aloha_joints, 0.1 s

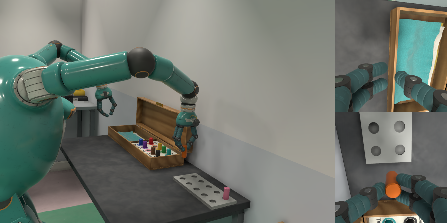R joints 114 62 -114 76 -63 67 28, 569 -295 134, 0 1 -100, -100 1 0, 10, tips 0 -14 145, 12 14 147, -12 12 146. L joints 115 87 -105 127 -95 63 64, 437 273 157, 26 0 -97, 97 -1 26, 8, tips 0 13 145, 12 -13 147, -12 -12 147. Torso joints 461. Base. Camera -85 -1286 508, 49 85 -19, 87 -48 6
[2.003, 1.519, -1.825, 2.214, -1.649, 1.098, 1.115, 0.07, 0.000, 0.013, 0.145, 0.012, -0.013, 0.147, -0.012, -0.012, 0.147, 1.993, 1.081, -1.987, 1.334, -1.095, 1.176, 0.491, 0.08, 0.000, -0.014, 0.145, 0.012, 0.014, 0.147, -0.012, 0.012, 0.146, 0.461, 0.000, 0.000, 0.000]

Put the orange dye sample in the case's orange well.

[1.995, 1.513, -1.829, 2.209, -1.652, 1.092, 1.115, 0.07, 0.000, 0.013, 0.145, 0.012, -0.013, 0.147, -0.012, -0.012, 0.147, 2.014, 1.021, -2.005, 1.359, -1.080, 1.152, 0.563, 0.00, 0.000, -0.006, 0.142, 0.012, 0.007, 0.144, -0.012, 0.007, 0.145, 0.462, 0.000, 0.000, 0.000]
